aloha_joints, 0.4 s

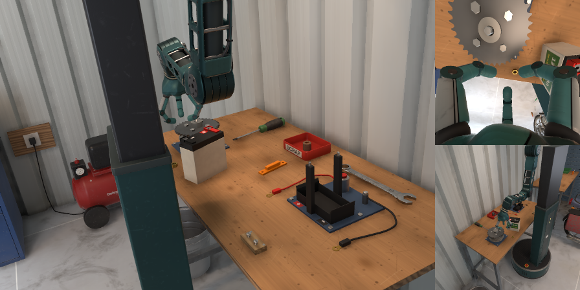R joints -99 5 99 -13 -66 -161, 42 395 127, 1 1 -100, -16 -99 -1, 42, tips 0 -29 137, 26 15 137, -25 15 137. Torso joints 830. Base. Camera -140 -801 573, 21 89 -41, 95 -28 -11
[-1.724, 0.088, 1.728, -0.225, -1.144, -2.808, 0.29, 0.000, -0.029, 0.137, 0.026, 0.015, 0.137, -0.025, 0.015, 0.137, 0.830, 0.000, 0.000, 0.000]

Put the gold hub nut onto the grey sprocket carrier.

[-1.873, -0.023, 1.678, -0.233, -0.991, -2.773, 0.29, 0.000, -0.030, 0.136, 0.026, 0.014, 0.137, -0.025, 0.014, 0.137, 0.830, 0.000, 0.000, 0.000]
